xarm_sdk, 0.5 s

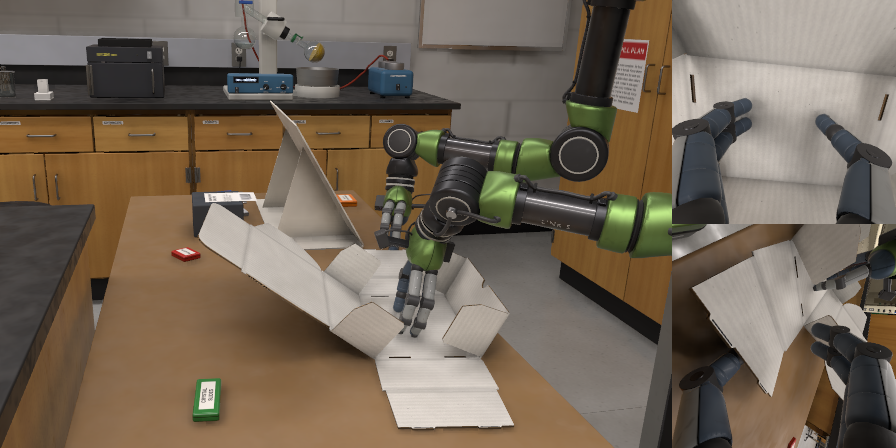R 438 -252 46, 25 80 -55, 16 52 84, 59, tips 0 -39 145, 12 38 146, -12 38 147. L 463 -4 21, 25 2 -97, -4 -100 -3, 71, tips 0 45 146, 12 -43 147, -12 -44 146. Base. Camera 692 947 464, -12 -95 -29, -99 11 3
right.set_servo_cartesian([438.3, -251.7, 45.7, 123.2, 0.3, 162.5])
right.set_gripper_position(401)
right.move_thumb(0.0, -38.8, 145.2)
right.move_index(11.5, 37.8, 146.4)
right.move_middle(-11.5, 37.8, 146.7)
left.set_servo_cartesian([462.7, -4.4, 21.4, -178.2, -14.1, -2.5])
left.set_gripper_position(476)
left.move_thumb(0.0, 44.6, 145.7)
left.move_index(11.5, -42.7, 146.7)
left.move_middle(-11.5, -43.6, 146.4)
base.move(0.0, 0.0, 0.0)

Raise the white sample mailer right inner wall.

right.set_servo_cartesian([439.2, -203.4, 94.6, 122.9, 0.0, 168.9])
right.set_gripper_position(402)
right.move_index(11.5, 37.6, 146.7)
right.move_middle(-11.5, 37.7, 146.7)
left.set_servo_cartesian([461.9, -3.0, 10.2, -178.1, -14.1, -2.7])
left.set_gripper_position(483)
left.move_thumb(0.0, 47.2, 146.2)
left.move_index(11.5, -42.9, 146.8)
left.move_middle(-11.5, -42.0, 147.7)
base.move(0.0, 0.1, 0.0)
